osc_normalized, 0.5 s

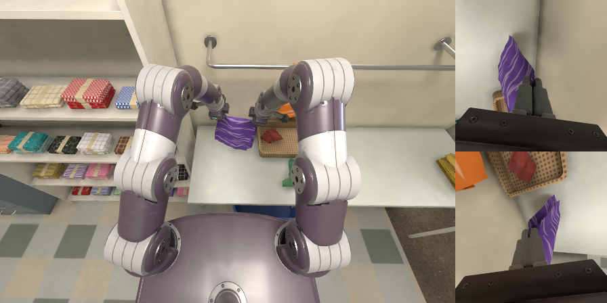R 569 -125 262, 43 5 -90, -89 16 -42, 2. L 600 29 266, 44 -13 -89, 88 -16 45, 7. Base. Head 0 57. Camera 13 0 877, 54 0 -84, 0 -100 0

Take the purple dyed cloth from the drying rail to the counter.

[-0.209, 0.048, -0.250, -0.007, 0.096, -0.013, 0.93, -0.199, 0.046, -0.254, 0.031, 0.104, 0.002, 0.89, 0.000, 0.000, 0.000, 0.000, 0.000]
